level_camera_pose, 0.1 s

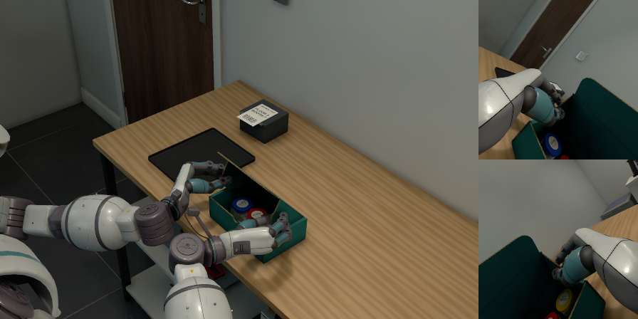R 95 1033 1132, 54 20 82, 84 -19 -51, 0, tips 22 47 153, 29 70 155, 5 65 154. L -39 1027 1290, 91 21 37, 34 18 -92, 2, tips 23 -47 153, 30 -72 156, 6 -66 153. Base. Camera 1153, 0 60 80, 100 0 0
R524758533554520582584481449000t500500500i500500500m500500500 L490757573591521537534518408002t500500500i500500500m500500500 B500500500

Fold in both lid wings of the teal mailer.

R524759534553521582584481450000t498505498i501492498m500499499 L491757572591521536533519407004t500501500i500500499m500499500
